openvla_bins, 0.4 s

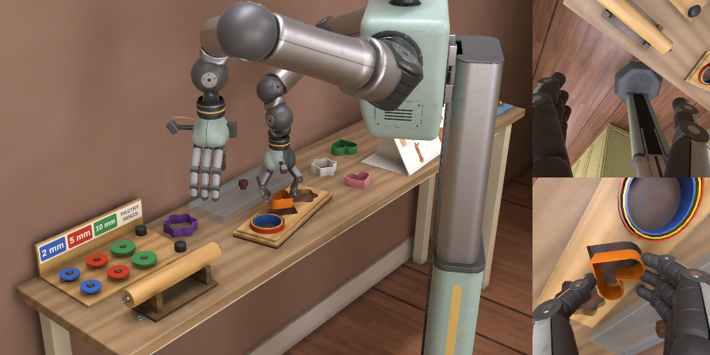R 36 47 2193, 0 90 43, -98 9 -19, 53, tips 0 -39 145, 23 32 146, 0 31 147, -23 26 146. L -114 1 1664, 0 90 43, 19 -42 89, 126, tips 0 76 145, 23 -74 147, 0 -74 147, -23 -74 147. Base. Camera 1879, 0 -90 -43

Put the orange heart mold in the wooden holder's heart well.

131 137 136 128 128 128 77 128 128 128 128 128 128 128 128 128 128 129 128 128 128 128 128 128 128 255 128 128 128 128 128 128 128 128 128 128 128 128 128 128 128
